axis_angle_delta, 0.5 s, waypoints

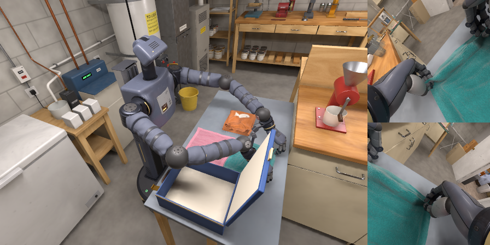R 706 -128 21, 4 -1 -100, 99 -14 4, 2, tips 16 40 123, 21 56 125, 4 57 125, -12 53 122, -28 55 110. L 741 65 21, 4 -1 -100, -93 36 -4, 4, tips 16 -40 122, 20 -59 124, 4 -60 124, -12 -56 122, -28 -58 110. Base. Camera 659 -750 854, -38 66 -64, 90 43 -9

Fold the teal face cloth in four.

right position: -0.8 0.1 1.8; rotation: 0.09 -0.96 0.27 1.0; gripper: 0.0; thumb: 0.0 0.7 -0.2; index: 0.0 -0.6 -0.2; middle: 0.0 -0.2 0.0; ring: 0.0 -0.1 0.0; little: 0.0 -0.1 0.0
left position: -0.8 0.3 1.9; rotation: 0.19 -0.96 0.23 1.3; gripper: 0.0; thumb: 0.0 -0.4 -0.1; index: 0.0 0.4 0.0; middle: 0.0 0.1 0.0; ring: 0.0 0.1 0.0; little: 0.0 0.1 0.0
base: 0.0 0.0 0.0
